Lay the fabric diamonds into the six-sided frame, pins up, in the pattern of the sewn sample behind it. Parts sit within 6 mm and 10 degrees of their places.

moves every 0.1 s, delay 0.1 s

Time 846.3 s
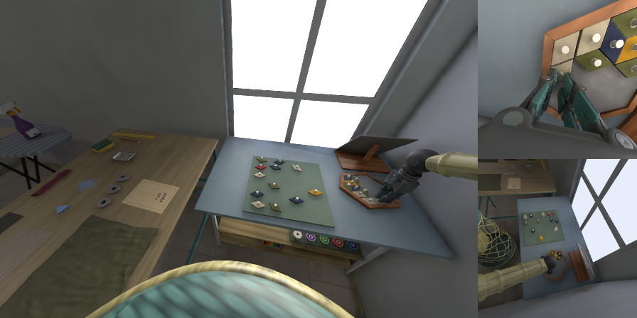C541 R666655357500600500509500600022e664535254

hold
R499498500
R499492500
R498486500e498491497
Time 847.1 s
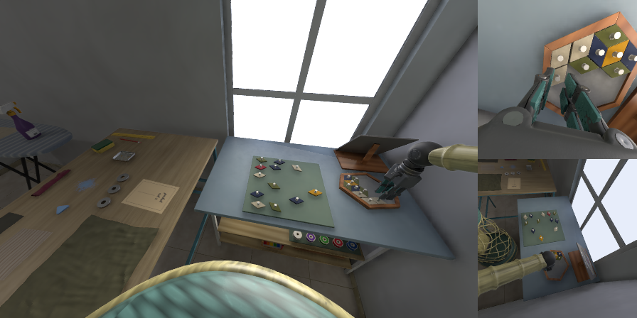C541 R659645357500600500513500599023e663529252

R447495499499507500500
R445498500499507500500
R445500500500506500500e483483518
R445500499500506501500e482483519
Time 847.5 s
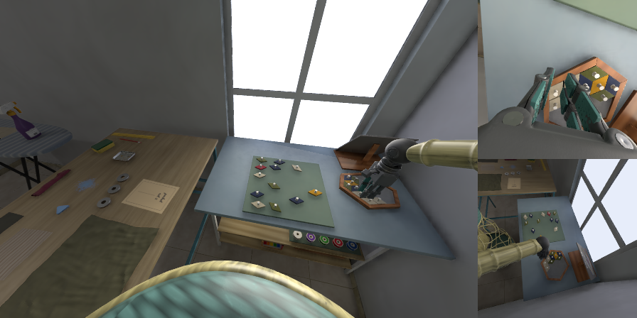C541 R636644357501600500523500597023e657521257

R445499500500507501500
R446499500500507501500
R446500500500506501500
R446500500500506500500
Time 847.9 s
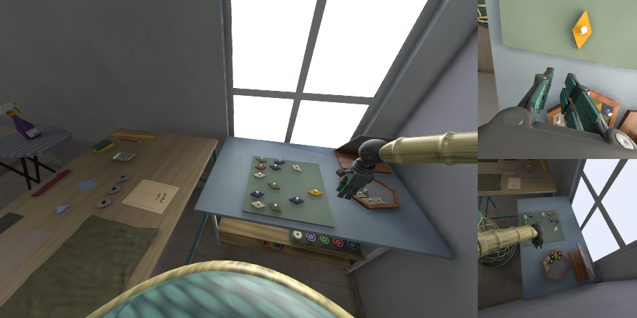C541 R612644357500600500533500594023e648514266

R445499499500506500500e471485525
R444499500500506501500e470486525
R445501500500507501500e469489526
R449503500500507501500e469491526
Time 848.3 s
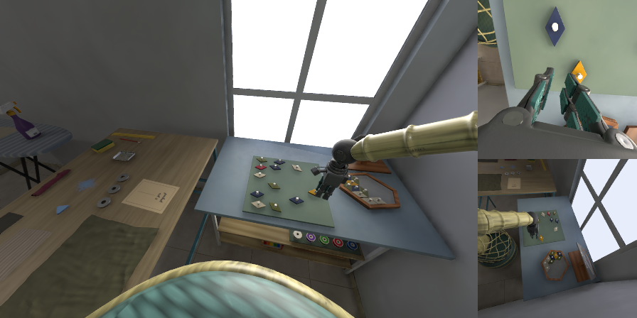C541 R588644357500600500542500591023e636507278

R458507500500506501500
R469510499500505500500
R482512499500503500500
R492510500500502501500
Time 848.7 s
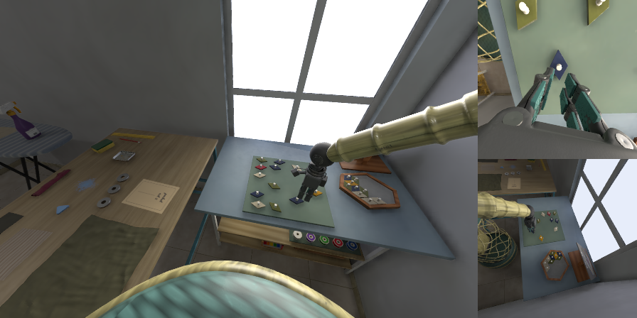C541 R571647356501600500550500587023e623504288

R498505501500501501500
hold
hold
hold
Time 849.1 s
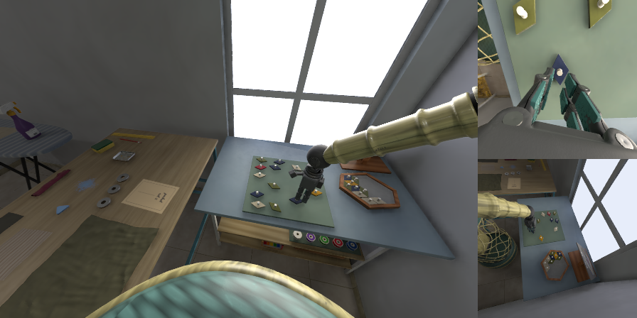C541 R570649357500600500551500586023e622505291

hold
R500500499
R500503499
R501508500
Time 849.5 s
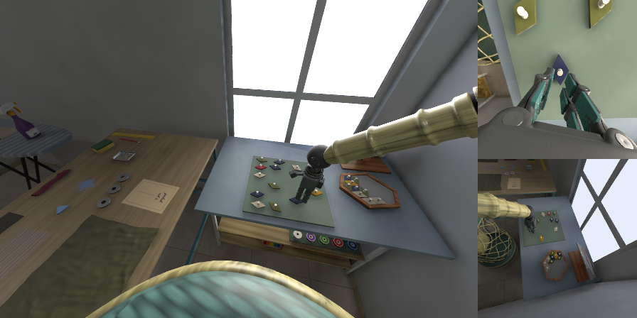C541 R570650356500600500551500586023e622505291

R501512500
R500513500
R499510500
R500505500
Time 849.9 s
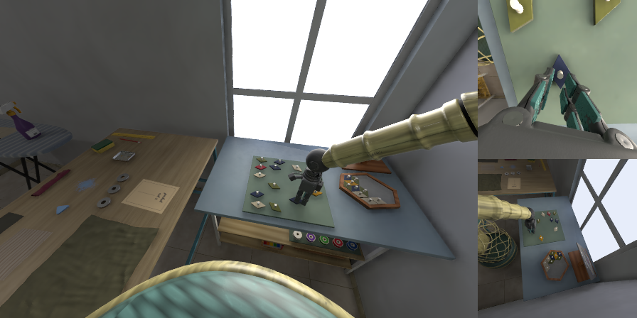C541 R570655356500600500551500586023e622508293

R500502500
hold
hold
R500500500500500500477
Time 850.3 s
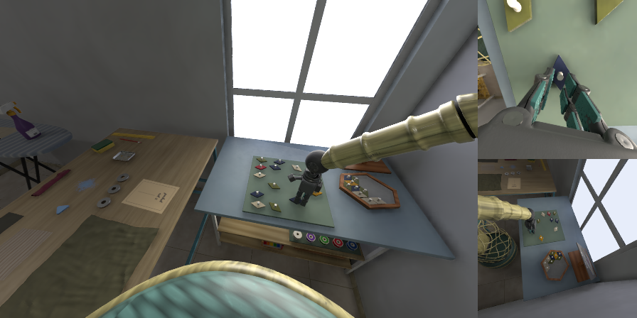C541 R570656357500600500551500586023e621509294

hold
hold
hold
R500498500
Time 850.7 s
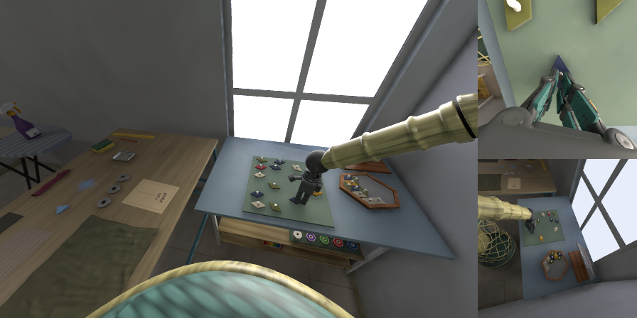C541 R570656357500600500551500586010e622509294

R500493500
R500487500
R505478500500497500500
R512472502500494500500e512490480
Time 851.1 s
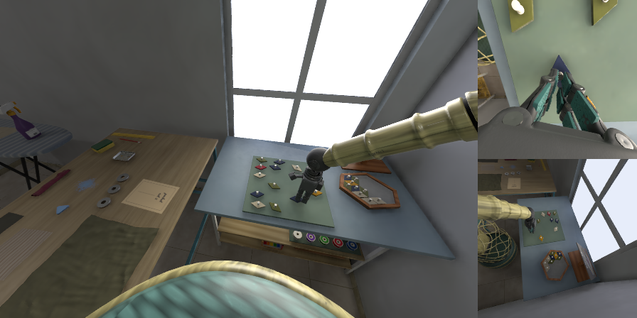C541 R571652357500600500550500587010e622507292

R527475503500492500500e521495476
R540481505500491500500e529503474
R548490506500490500500e531510475
R550496506500490500500
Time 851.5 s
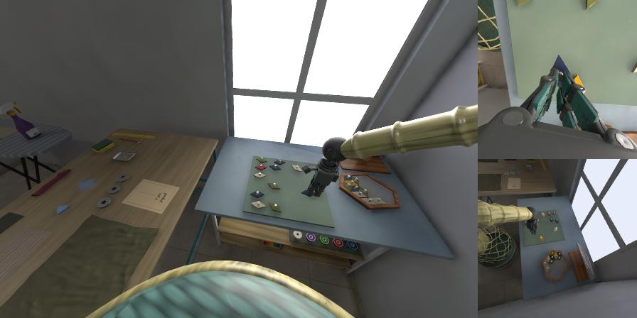C541 R584642358499600500538500592010e632506281

R549499506500491499500
R550499506500491499500
R550500505500490499500
R550501505500490499500
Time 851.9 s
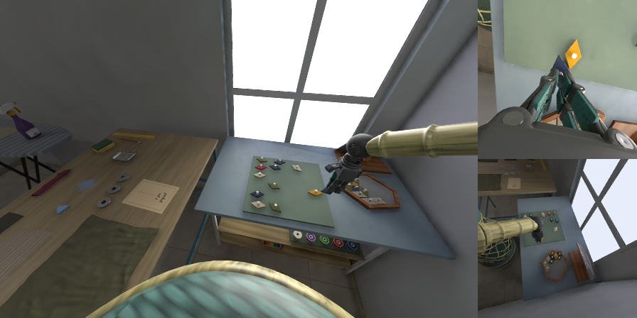C541 R607641361499600500524500597010e644512271

R549501506500490499500e517514485
R549500506500490499500e515513487
R549500506500490500500e515514487
R550500506500491500500
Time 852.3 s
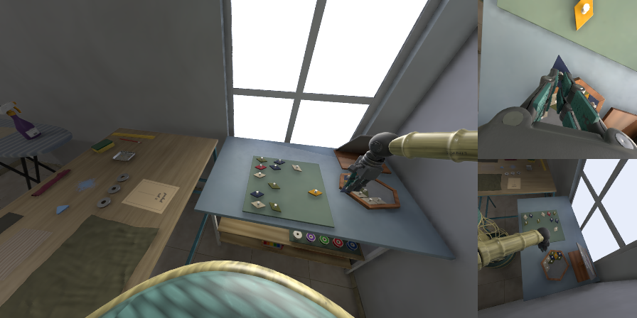C541 R629641363500600500509501600010e653520264

R550500506501491499500
R549501506501490499500
R548504506500490499500
R546508506500491499500
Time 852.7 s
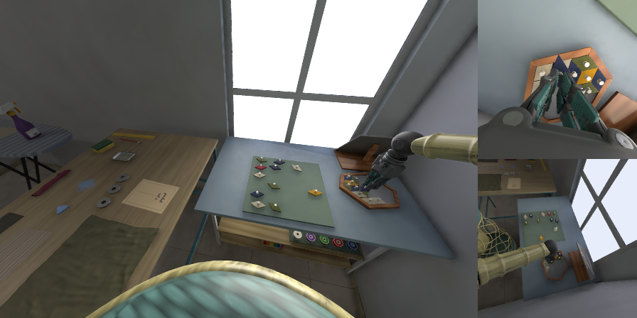C541 R651642366499600500494500600010e659527259

R535513505500491499500
R523517503500492499500
R511515502501495499500
R503510501501497500500
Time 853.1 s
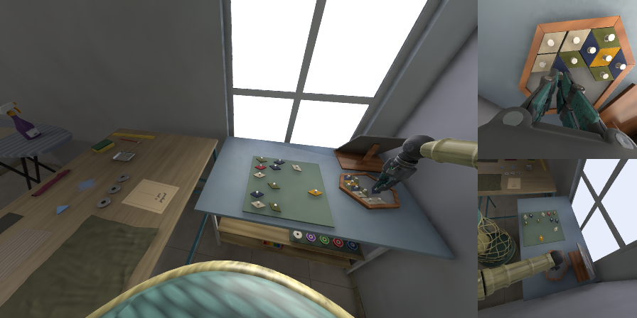C541 R665648367500600499481501598010e662536260

R500505500
hold
hold
hold
